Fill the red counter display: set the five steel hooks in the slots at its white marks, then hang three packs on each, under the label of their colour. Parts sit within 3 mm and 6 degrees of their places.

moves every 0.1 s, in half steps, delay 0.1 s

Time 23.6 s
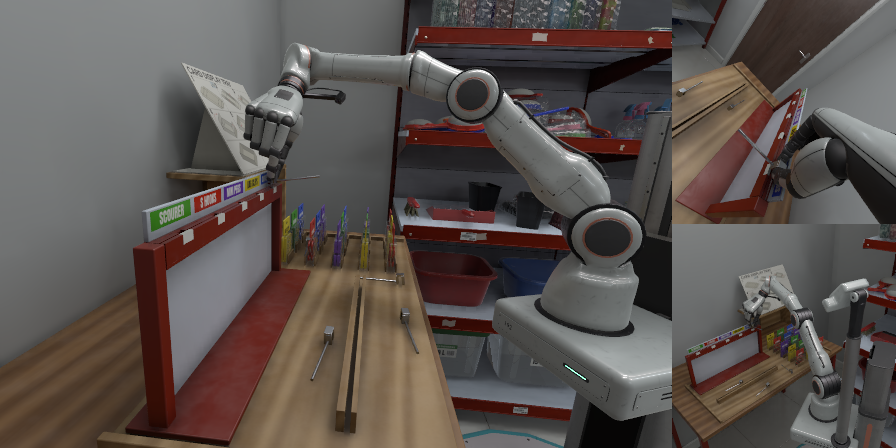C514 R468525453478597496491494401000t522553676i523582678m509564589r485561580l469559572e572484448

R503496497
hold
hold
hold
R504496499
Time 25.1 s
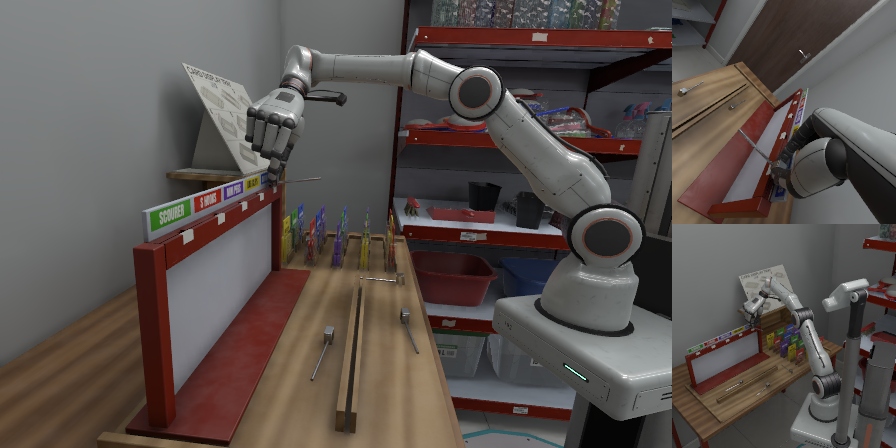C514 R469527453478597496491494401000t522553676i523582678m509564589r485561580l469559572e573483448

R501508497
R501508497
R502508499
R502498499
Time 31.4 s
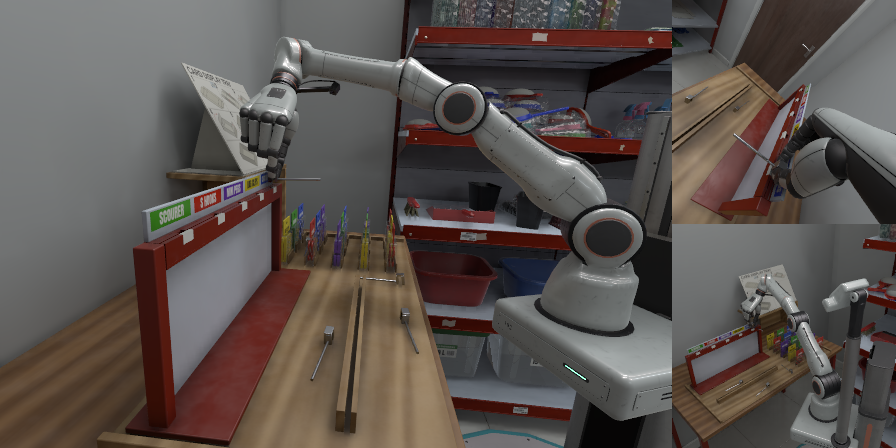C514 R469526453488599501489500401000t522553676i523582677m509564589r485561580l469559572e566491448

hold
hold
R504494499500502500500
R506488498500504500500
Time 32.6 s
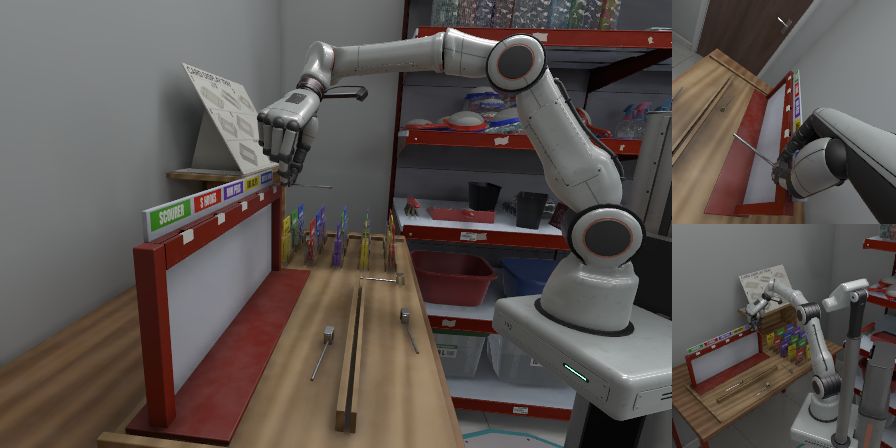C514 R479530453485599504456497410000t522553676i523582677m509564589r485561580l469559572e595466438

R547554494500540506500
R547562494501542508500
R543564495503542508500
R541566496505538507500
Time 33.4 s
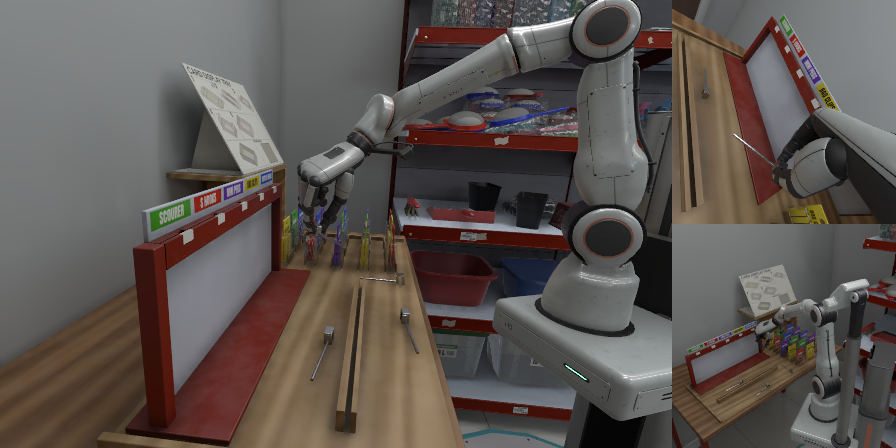C514 R495559452482597514417493444000t522553676i523582677m509564589r485561580l469559572e617457427

R517574500
R513574500
R508570499
R506560500
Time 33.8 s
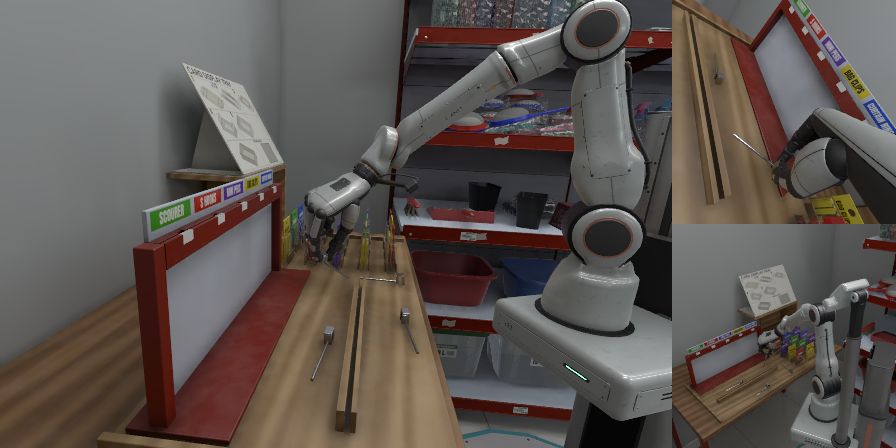C514 R498578452482597514417493445000t522553676i523582677m510564589r485561580l469559572e611459430

R504540501
R504524499501500502500
R502512499
R502506499
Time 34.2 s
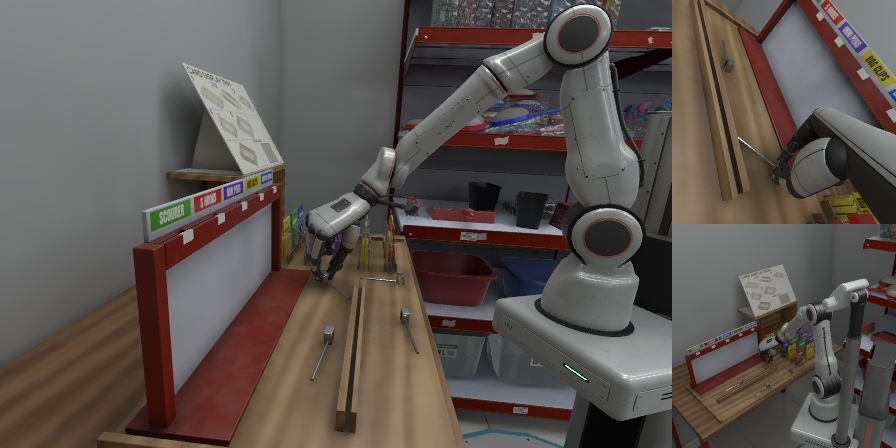C514 R499585452482597515417493445000t522553676i523582677m510564589r485561580l469559572e608460432

hold
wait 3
R500498500
hold
hold
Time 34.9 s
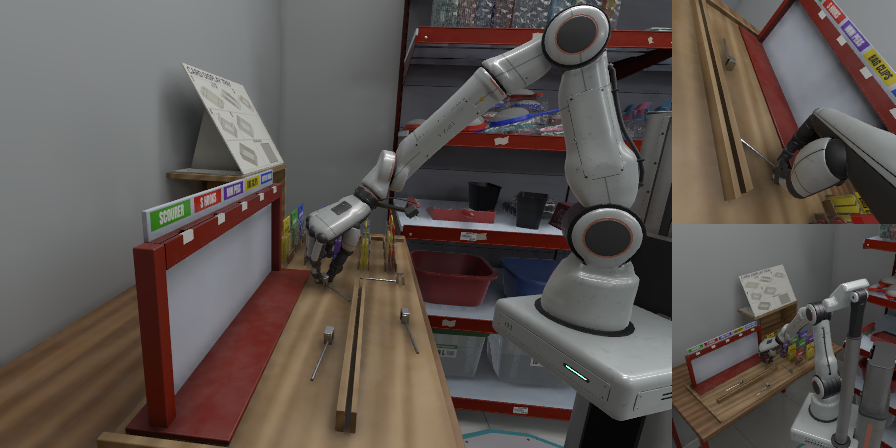C514 R499585452482597515417493445000t522553676i523582677m509564589r485561580l469559572e608460432

R500500500t499509497i501492497
Rt500503499i501497499
Rt500499500i500501500
Ri500501500
Rt500498500i499502500
Rt500498500i499502500
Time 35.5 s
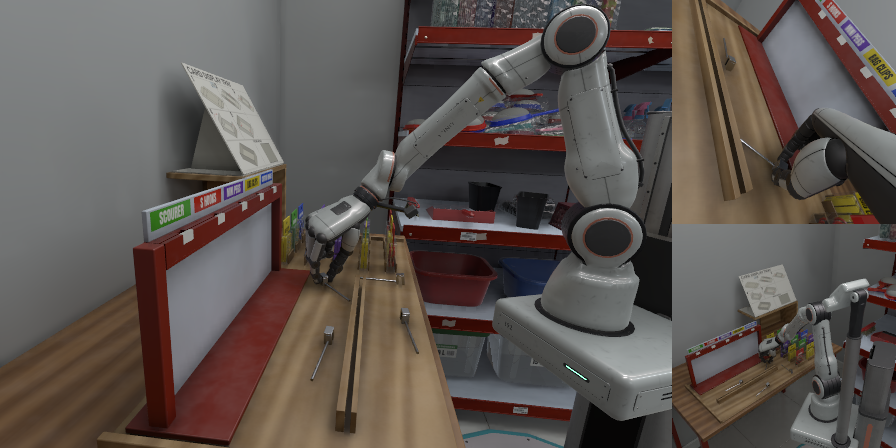C514 R499585452482597515417493445002t522551676i522584677m509564589r485561580l469559572e607460432

Rt500493500i499505500m500499502r500499501l500499501
Rt500485500i499512500m500497505r500499502l501497504
Rt500477500i499517501m500496508r500497509l501497508
Rt500472499i499519501m499499510r500498506l500499506
Rt501472498i500515500m499500506r500499504l501499504
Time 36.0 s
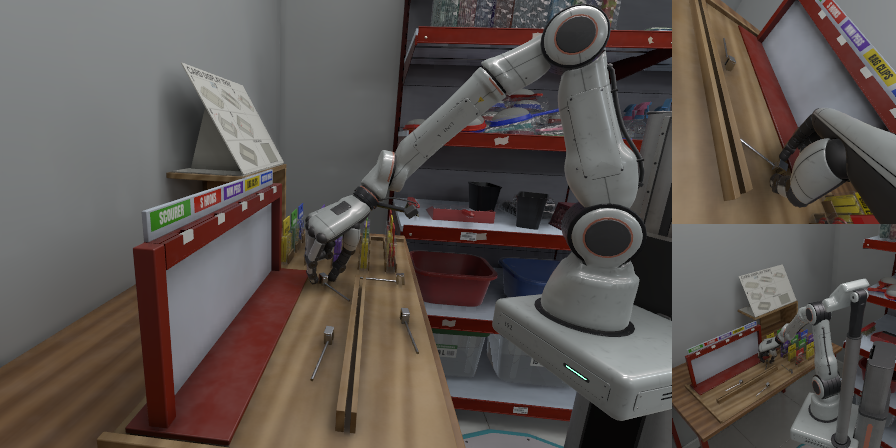C514 R498585452482597515417493445023t521535676i521599678m510560596r486558586l469556578e608460432

Rt501478498i500508500m499502507r500500503l501500502
Rt501486499m500501505l501500502
Rt500495500r500500503l501500502
Rt500502501m500500502r500500503l500500503
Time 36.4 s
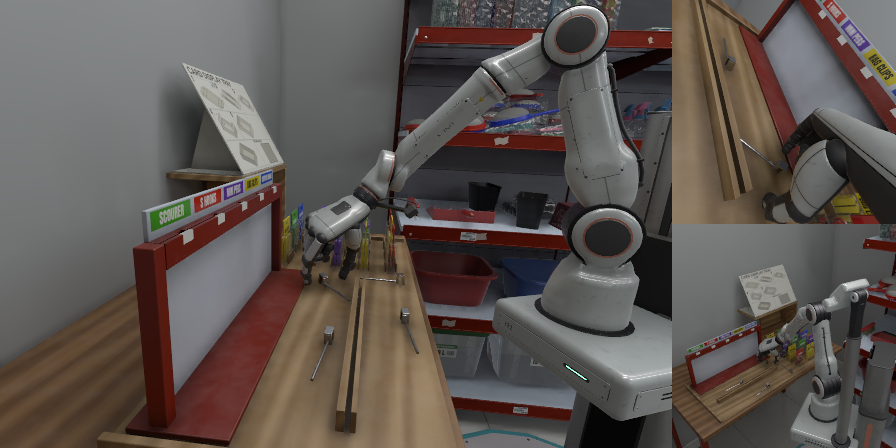C514 R499585452482597515417493445054t522510674i521610678m509562604r486558590l469556581e608460432

Rt501506501r500500503
Rt500506502r500500503
Rt500508502r500499502l501500501
R500500500t500509501
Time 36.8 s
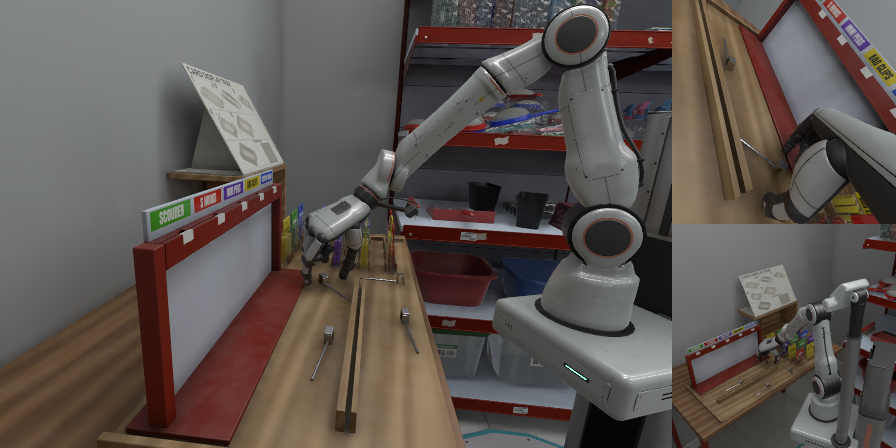C514 R499585452482597515417493445051t522513676i521610678m509562605r486558593l469556584e608460432

Rt500510501
Rt500510500
Rt501508500
Rt501507500
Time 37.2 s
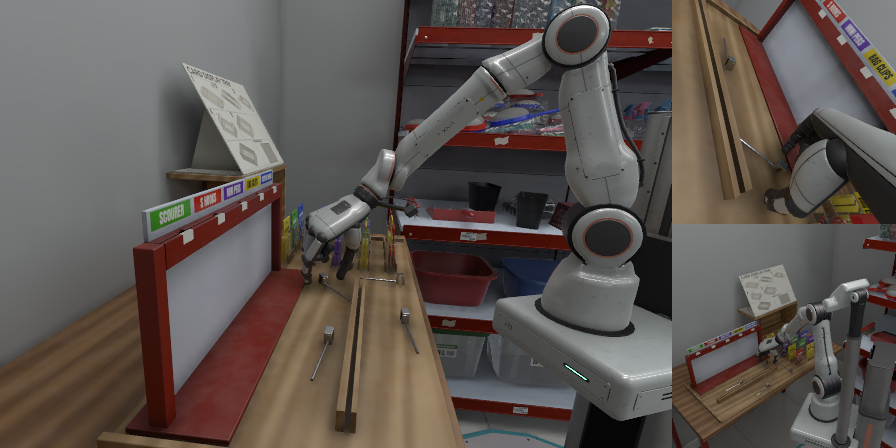C514 R499585452482597515417493445043t520522677i521610678m509562605r486557594l470556585e608460432

Rt502505500
hold
R500500500
R500496500
R500486500t502502499
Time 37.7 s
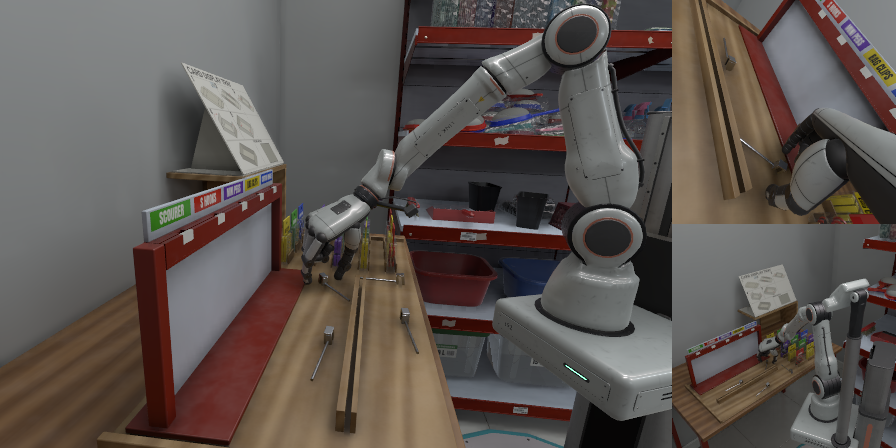C514 R499585452482597515417493445038t522527677i521610678m509562605r486557594l470556585e608460432

R500474500501500502500t500499500
R501462497508500506500t499497500
R502456495516500509500t499496500
R502464495523498511500
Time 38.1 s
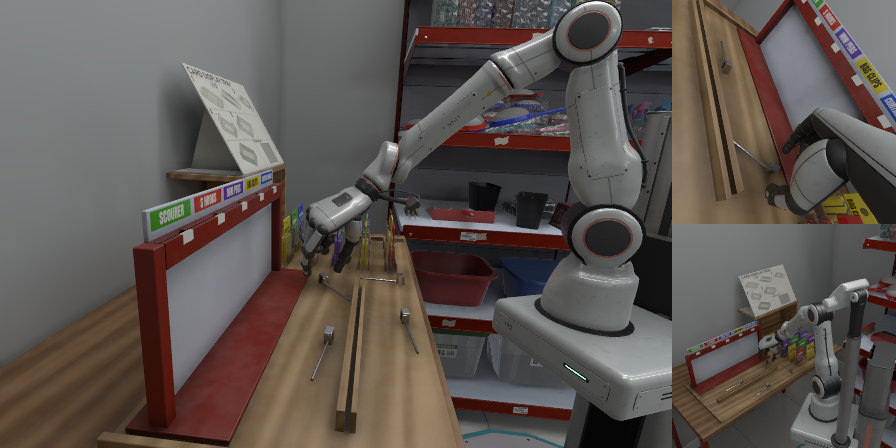C514 R498576452477595523417493444040t521524677i521610678m509562605r486557594l470556585e614458428

R503480497526498512500
R503494497520500508500
R501504497510500505500
R500506500
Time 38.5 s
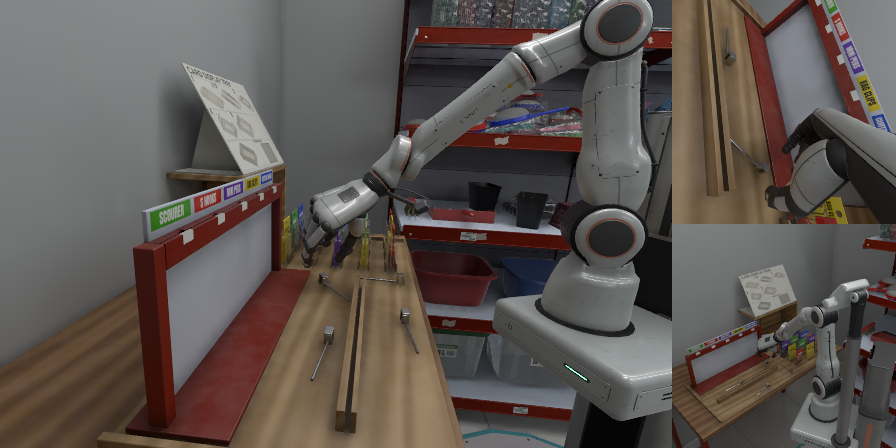C514 R498575452472590534418496443041t521523676i521610678m509562605r486557594l470556585e619457425

hold
hold
R504504499t500503500i500497500
R507510495t500509500i500492500
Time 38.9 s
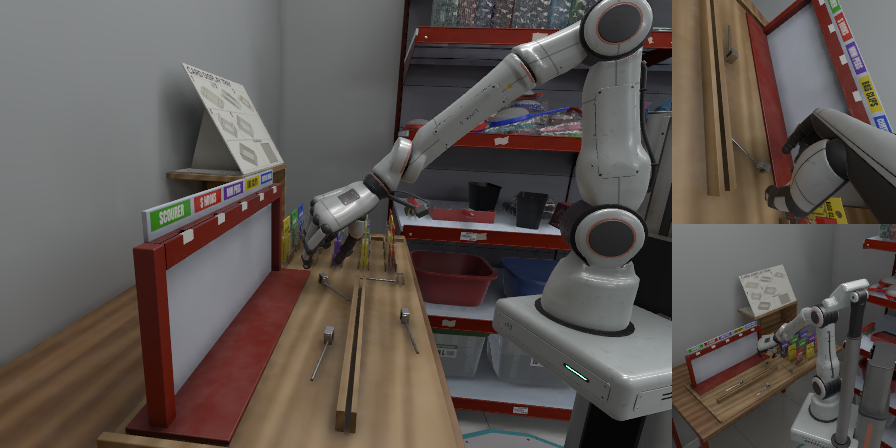C514 R499576452472590534418496443041t521524676i521609678m509562605r486557594l470556585e619457425

R508516493t500513500i500487500
R506518494t500512500i500487500
R503518497t500499500i500498500
R502518499t500503500i500495499m500500499r500500498l500500499
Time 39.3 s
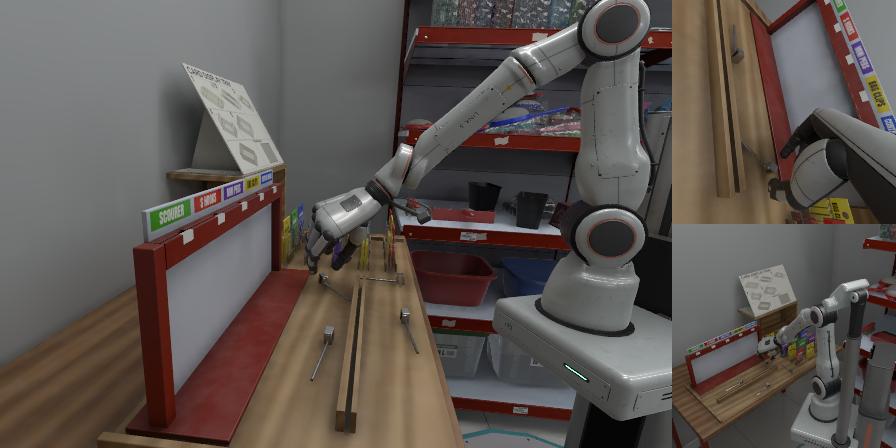C514 R500580451472590534418496443022t521536676i522597678m509562605r486557594l470556585e618457426

R502516499t500500501m500500501r500501500l500499500
R500510500t500504500i500495500
R500504500500498500500t500501500i500501500m500500501r500500501l501500501
Rt500506498i500496499m500500499r500500499l501501499
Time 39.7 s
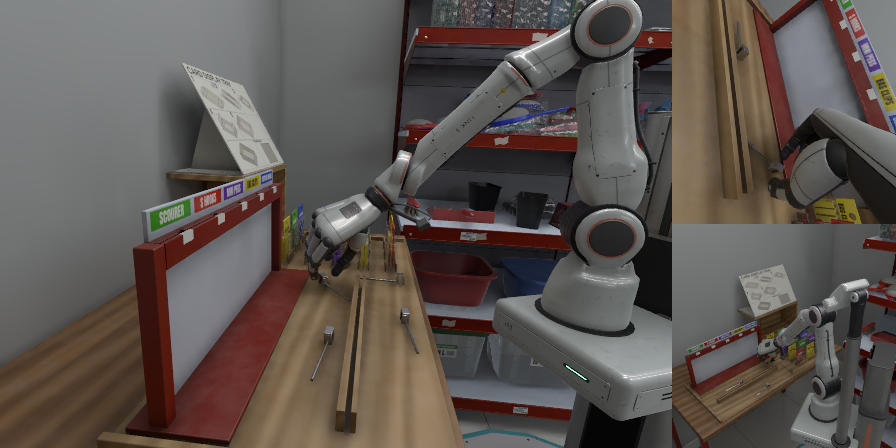C514 R499582451472590534418496443020t522537677i522594678m509561606r486557594l470555585e616458427

R502500499t500502500i500499500m500501500r500499500l501500500
Rt500503500i500497500m500500499
Rt500505499i500494499m500500496r500500497l500500498
Rt500501500i499499500m500500501r500501500l500501500
Rt500503500i500497500r500500501l500500501
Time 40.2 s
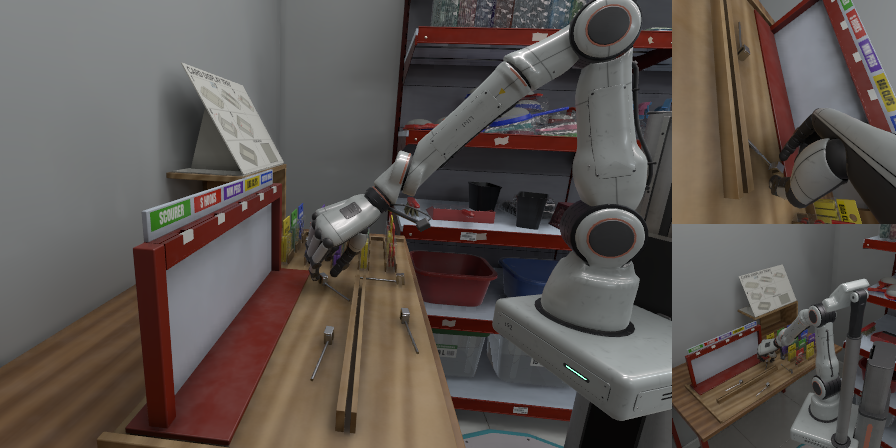C514 R500582451472590534418496442012t522542676i522590677m509562603r486557592l470555583e616458427

Ri500499501m500500503r500500502
Rt500503500i500497500
Rt500503500i500496500
Rt500503500i500495500
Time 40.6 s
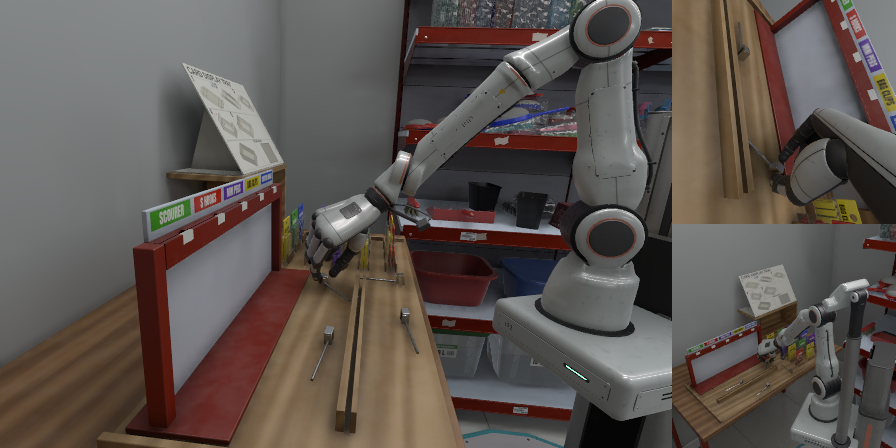C514 R500582451472590534418496442009t522544676i522588678m509561606r486557594l470555585e616458427

Rt499503500
Rt499503500i500496500
Rt500503500i501495500
Rt500503500
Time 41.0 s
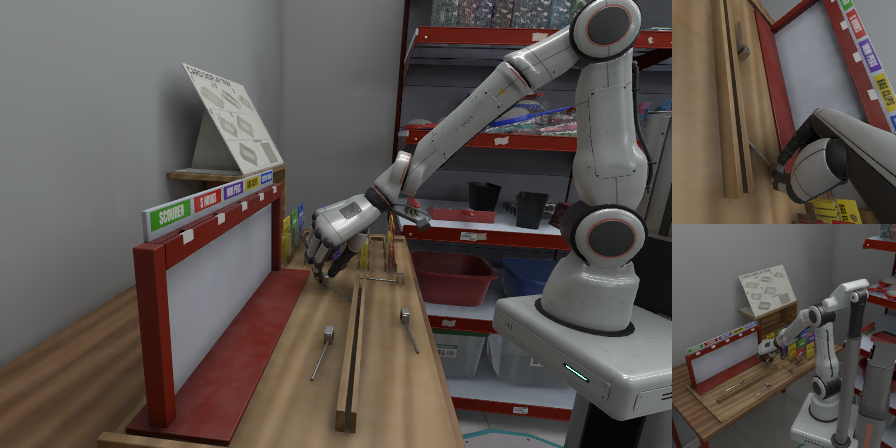C514 R499582451472590534418496442003t521548676i522583678m509561606r486557594l470555585e616458427

Rt500503500i500495500
Ri500497499m500500499l500500499
Rt501506498i501493497m500500496r500501497l500501497
Rt501511496i502489495m500499495r500500496l501501496
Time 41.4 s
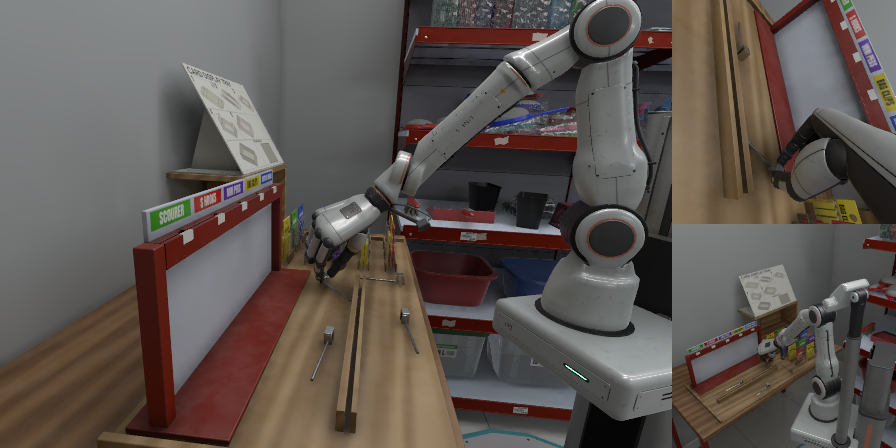C514 R499582451472590534418496442001t521549677i523581679m509562605r486557594l470555584e616458427

Rm500500495r500500496
Rt502512497i502489497m500500495r500500496l501501496
Rm500500495r500500496
Rt501512497m500500496r500500496l501501497
